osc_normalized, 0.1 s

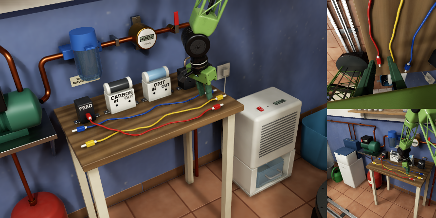R 725 -29 785, -13 -15 -98, 75 -67 0, 31. Base. Camera 655 1082 1407, 18 -84 -51, -98 -17 -8

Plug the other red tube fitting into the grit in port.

[-0.047, -0.014, -0.033, -0.009, 0.007, -0.050, 0.41, 0.000, 0.000, 0.000]
